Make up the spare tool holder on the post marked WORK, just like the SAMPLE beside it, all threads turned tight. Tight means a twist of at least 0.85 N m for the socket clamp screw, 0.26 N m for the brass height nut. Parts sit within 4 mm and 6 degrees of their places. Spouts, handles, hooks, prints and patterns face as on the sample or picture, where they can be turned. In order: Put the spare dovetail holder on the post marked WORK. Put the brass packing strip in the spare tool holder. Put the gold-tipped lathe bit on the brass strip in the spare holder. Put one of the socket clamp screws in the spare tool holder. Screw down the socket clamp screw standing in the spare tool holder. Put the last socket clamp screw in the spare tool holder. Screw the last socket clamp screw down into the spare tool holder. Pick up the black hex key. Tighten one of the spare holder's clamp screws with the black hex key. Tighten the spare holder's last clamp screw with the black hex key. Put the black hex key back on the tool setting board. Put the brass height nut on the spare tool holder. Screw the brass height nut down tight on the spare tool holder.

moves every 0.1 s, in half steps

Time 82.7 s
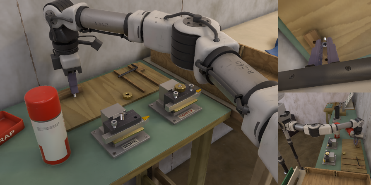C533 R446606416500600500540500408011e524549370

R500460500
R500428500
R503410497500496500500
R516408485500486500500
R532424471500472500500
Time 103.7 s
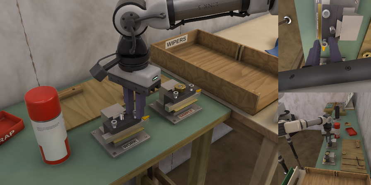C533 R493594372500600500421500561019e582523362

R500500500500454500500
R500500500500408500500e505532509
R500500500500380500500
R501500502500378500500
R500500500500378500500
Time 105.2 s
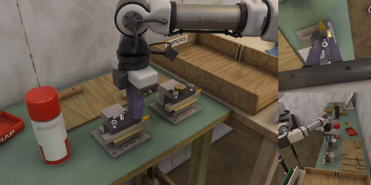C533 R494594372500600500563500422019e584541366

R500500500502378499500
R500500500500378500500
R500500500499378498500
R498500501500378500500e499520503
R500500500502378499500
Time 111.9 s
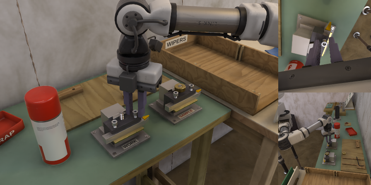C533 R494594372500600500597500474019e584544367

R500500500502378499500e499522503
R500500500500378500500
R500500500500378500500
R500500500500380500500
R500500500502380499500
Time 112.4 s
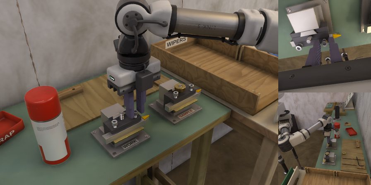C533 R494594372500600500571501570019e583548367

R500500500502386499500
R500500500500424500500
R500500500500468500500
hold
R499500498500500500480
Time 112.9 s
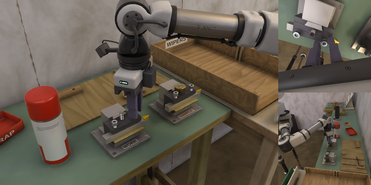C533 R494594372500600500534500594019e583550367

hold
hold
hold
hold
hold
R500500500500546500500
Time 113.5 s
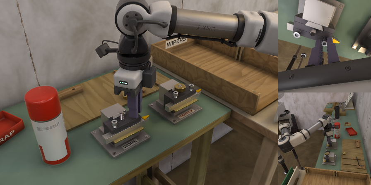C533 R494594372500600500535500594012e583550367

R500500500500592500500
R500500500500620500500e502492499
R501500502500622500500
R501500502500622500500
R501500502500622500500
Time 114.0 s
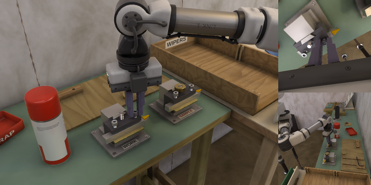C533 R493594372500600500598500520012e583547367

R500500500498622501500
R500500500498622501500
R501500502500622500500
R503500501500622500500
R503500501500622500500
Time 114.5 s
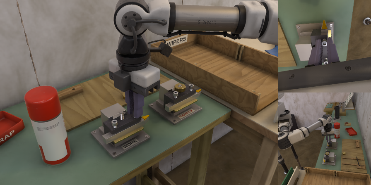C533 R493594372500600500566500425012e583542367

R503500501500622500500e501486497
R502500499500622500500
R502500499500622500500
R502500499500622500500
R502500499500622500500
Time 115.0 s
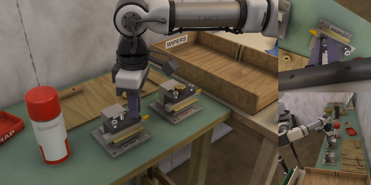C533 R493595372500600500467500405012e584538366

R502500499500620500500
R502500499500620500500
R502500499500622500500e500480496
R502500499500622500500
R502500499498622501500
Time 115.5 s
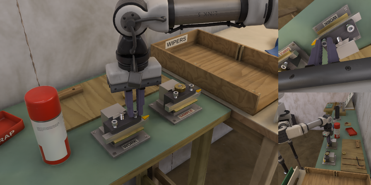C533 R493595372501600500402501480012e583532365

R502500499499622503500
R502500499501622502500
R500500500500614500510
R500500500500574500508
R500500500500532500500
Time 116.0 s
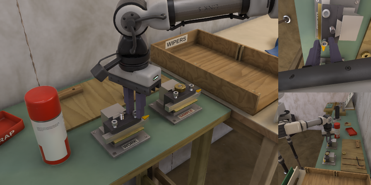C533 R494595372500600500421500561022e583525363

hold
hold
hold
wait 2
R500484500e502502495
R500468506501500502494
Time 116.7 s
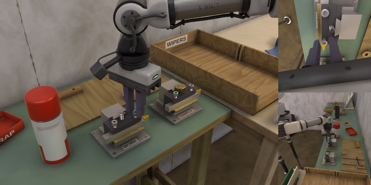C533 R494593372500600500421500562020e583525363

R496466540505502507500
R492474580511504511500
R490490607514506514500
R491496615515506518500
R489498618518506519500
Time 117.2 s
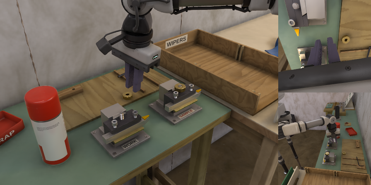C533 R492588394489599510424485564014e584526362

R490498619518506519500
R488498618517506517500
R488500620517506517500
R488500618518506519500
R489500618518506519500
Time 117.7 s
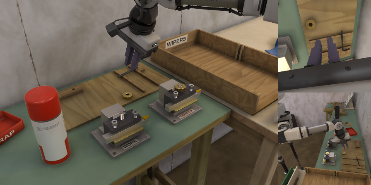C533 R489588424475594524432465564014e583533365

R489506618518506519500
R489518611517506517500
R492544585514504514500
R494568552510504509500
R498570522
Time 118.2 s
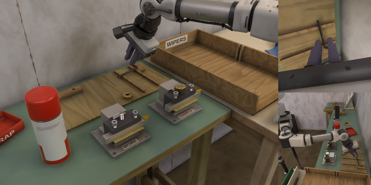C533 R487598444466587535439451563014e579543368

R498552507503500503500
R498526501
hold
hold
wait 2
R493514505
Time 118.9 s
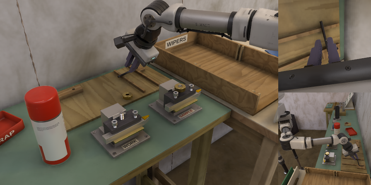C533 R487603445465587536439450562014e579547369

R487528509
R483536513
R486530514
R492518507
R497506503
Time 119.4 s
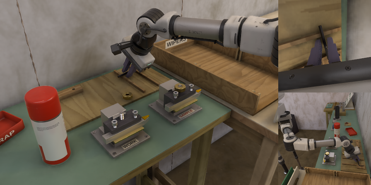C533 R484609447465587536439450562014e575551370

hold
R500502500500500500486
hold
hold
hold
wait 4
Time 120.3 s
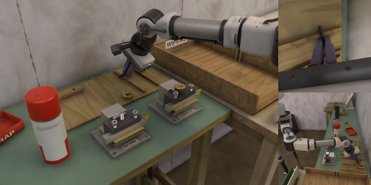C533 R484609447465587536439450562005e575551370

R500482500
R500460500
R498426501
R499408498500498500500
R499402496502492499500
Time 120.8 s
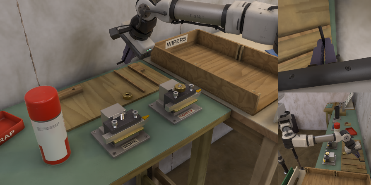C533 R484595447465587536439450561005e575545370

R498414490504484499500
R495440482505472496500
R493468477509460495500
R494490472510450492500
R493496471512446493500
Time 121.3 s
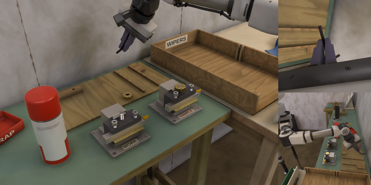C533 R482584442459586529421450536005e577541369

R494498468512446493500
R493500466512446493500
R493500466512446491500
R494498468512446491500
R494498468510446492500
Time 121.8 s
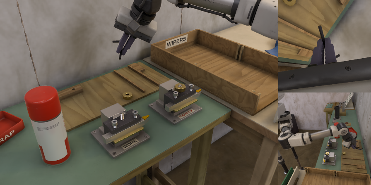C533 R481583434453587517412454490005e579544368

R494500468510446494500
R494500468512446493500
R496498467512446493500
R496498467512446491500
R497500469512446491500
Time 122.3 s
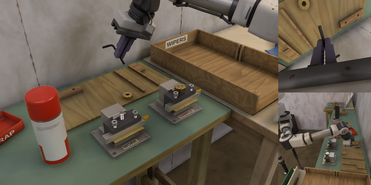C533 R480583426454589504424463447005e578546369

R494498468513446495500
R494498468513446499500
R494498468515448505500
R494498468516448509500
R494496468516448513500
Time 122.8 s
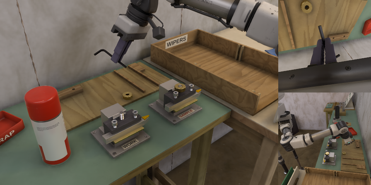C533 R478582418452587494457471414005e578549369

R494496468517448515500
R494498468517450515500
R493496471514452514500
R495498481510468509500
hold
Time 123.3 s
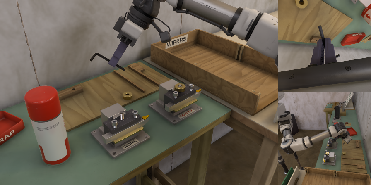C533 R477582411446583485494479403005e579556369

R502500499
hold
hold
R498498488506480504500
R494498474512460510500
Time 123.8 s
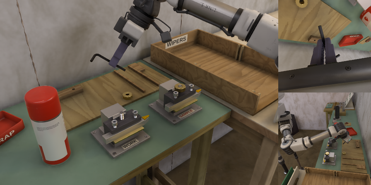C533 R477581410446583483502481402005e579556369

R493498466517448515500
R495498465515448516500
R496496467515448516500
R494496468516450513500
R494496468516450513500
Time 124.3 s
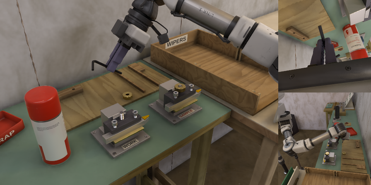C533 R475581401446579470546498411005e578562369

R496498467517448515500
R496498467515450518500
R496496467517452521500
R494496468518456525500
R495496470520458531500
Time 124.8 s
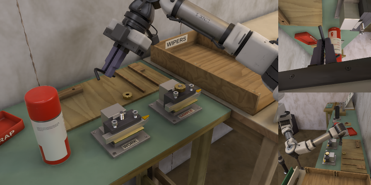C533 R474580393447575460576521439005e575567369

R495496470519460533500
R494496468519460533500
R492496469517460534500
R492496469517460534500
R495496470517460534500
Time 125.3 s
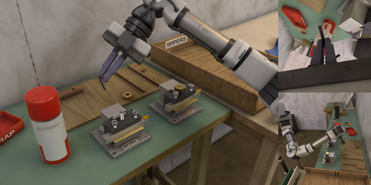C533 R473579386441565452581552472005e575577367

R494494468519460533500
R494494468519460533500
R496496467519460533500
R497496469517460534500
R496496467517460534500
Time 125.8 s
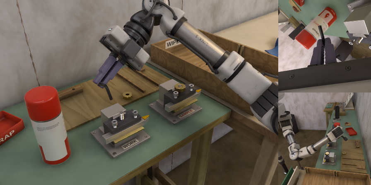C533 R472577378442556441565576509005e572585365

R496496467519460533500
R497498469519460533500
R498510473517462532500
R498526477515468528500
R499536487510478522500
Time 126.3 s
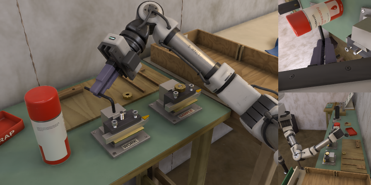C533 R471580371447551432535586537005e566592364

R500534494507488512500
R500522500502494506500
R500510500
hold
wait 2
R497502499
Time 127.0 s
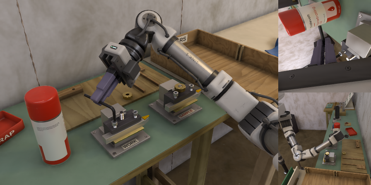C533 R471584371448550430530587540005e566595362

R497504499498498501500
R497506499498496501500
R498506501
R500506500500502500500
R501506502500508500500
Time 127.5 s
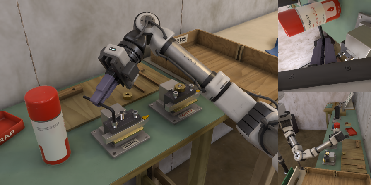C533 R471585370449549429529587539005e565596362

R503504503500512500500
R504502505500514500500
R503500503500510500500
hold
hold
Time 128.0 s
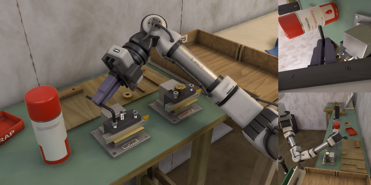C533 R471586371443549434532587537005e568598360

hold
R500500500
R501502502500504500500
R503504503500508500500
R505504507500516500500
R507502508500524500500
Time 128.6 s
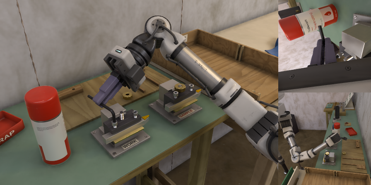C533 R472586372438549438535587534005e570600359

R510502509500528500500
R511502511500530500500
R512502510500530500500
R512502510501530497500
R514502509501530497500
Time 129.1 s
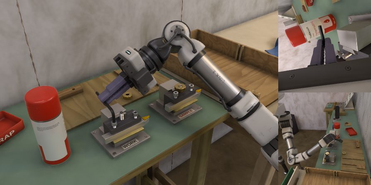C533 R474586374424549457542587524005e577606352

R516502509499530498500
R519502510499528498500
R518502508499526498500
R520502507501524497500
R523502508501524497500
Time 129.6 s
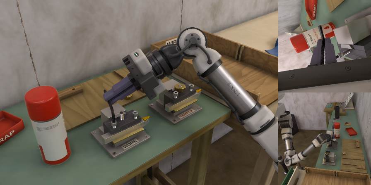C533 R477586376416548476546588513005e583611345

R524502508499524498500
R524502506499522498500
R523502504499516496500
R521502505500510496500
hold
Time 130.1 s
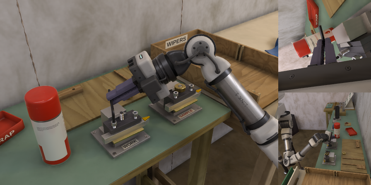C533 R478586376413547488547588507005e585615340

hold
R513500501499494496500
R507500502499488498500
R500498500500486500500
R497498499500486500500
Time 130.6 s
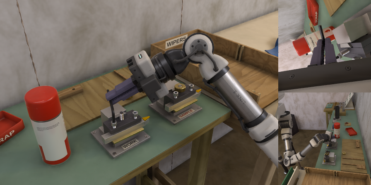C533 R477586376413547483546588510005e584614341

R498498501502490499500
hold
hold
hold
R501490502
R501482502500498500500
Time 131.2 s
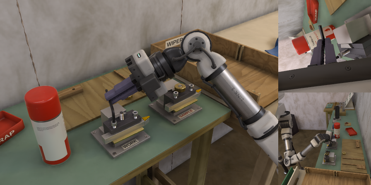C533 R477586376414547480545588512005e584613343

R503478503500492500500
R505482502500486500500
R507488506502476499500
R509496507502466499500
R512500508501460497500
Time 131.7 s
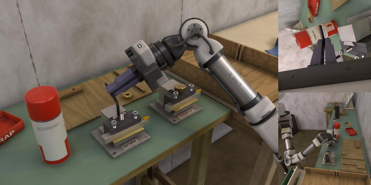C533 R478582377418548467543588520005e582607349

R514500509501460497500
R514500509504460499500
R512502510502462499500
R512506508502466499500
R509510507500474500500
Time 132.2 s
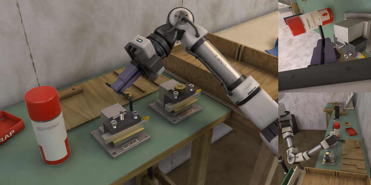C533 R482583379434549443535587534005e576598357

R506508504500484500500
hold
hold
hold
hold
R499504498
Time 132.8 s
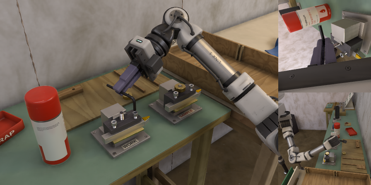C533 R483584380438549439533587537005e575597359

R499508498500498500500
R499508498
R499508498
R502506499500504500500
R503506503500506500500
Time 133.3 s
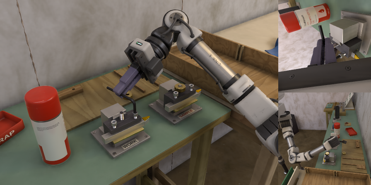C533 R483585380438549439533587536005e575598358

R504506505500512500500
R504508505502514499500
hold
R501506502
hold
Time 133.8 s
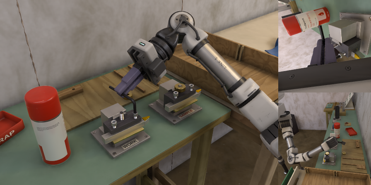C533 R483585380434549443536587533005e577600356

hold
R500502500
R500496500503498501500
R497494497503490501500
R496492495502484499500
R496494495
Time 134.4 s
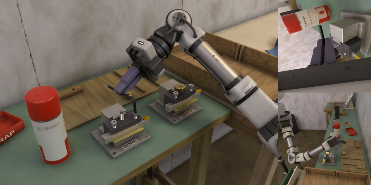C533 R483584380437549440533587536005e575598358

R499498498500494500500
hold
hold
hold
R500502500
R500506500
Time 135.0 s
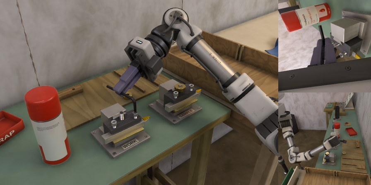C533 R483584380439549438532587537005e574597359

R500508500500502500500
R501508502500504500500
R503506503500510500500
R504506505500514500500
R504502505500512500500
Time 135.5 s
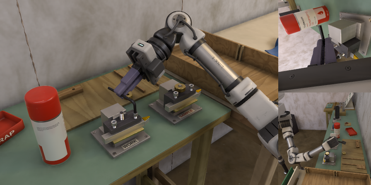C533 R483586380435549442535587535005e576600357

hold
hold
R501502502498506501500
R504502505498514501500e519508488
R507502508501522502500
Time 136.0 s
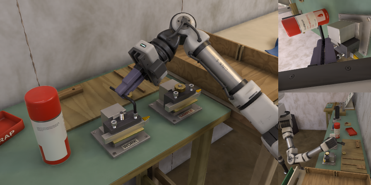C533 R484586381431548446536587532005e578601355

R510502509501528502500
R510502509500530500500
R512502510499532498500
R512502510501530497500
R514502509502530499500
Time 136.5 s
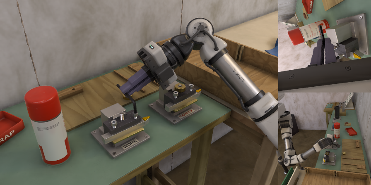C533 R486586383420548465543588522005e585607348

R516502509500528500500
R519502510499528498500
R521502509499526498500
R522502507499526498500
R524502506499526498500
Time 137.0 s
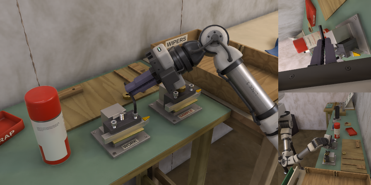C533 R489586384413547484546588512005e589612340

R524500506499522496500
R520500503500514496500
R516500502
hold
hold
